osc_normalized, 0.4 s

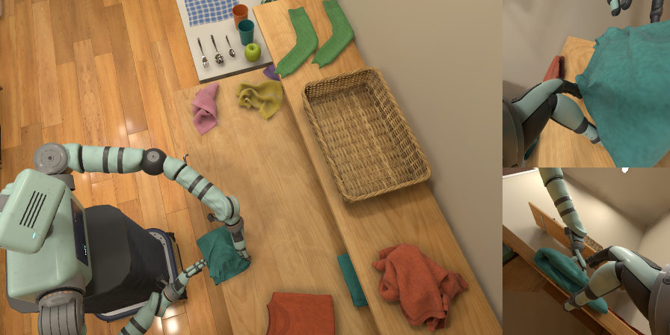R 427 -166 806, 88 32 -36, 34 12 93, 78, tips 12 -6 105, 18 85 106, 3 84 106. L 595 -135 812, 21 -1 -98, 4 100 0, 81, tips 12 10 103, 18 -89 104, 3 -89 106. Base. Camera 601 -382 2130, 7 37 -93, 96 -28 -4

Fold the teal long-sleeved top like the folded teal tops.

[0.141, 0.052, 0.004, 0.007, -0.027, -0.001, -0.93, 0.000, 0.000, 0.000, 0.000, 0.000, 0.000, 0.000, 0.000, 0.000, 0.000, 0.000, 0.000, 0.000, 0.000, 0.000, -1.00, 0.000, 0.000, 0.000, 0.000, 0.000, 0.000, 0.000, 0.000, 0.000, 0.000, 0.000, 0.000]
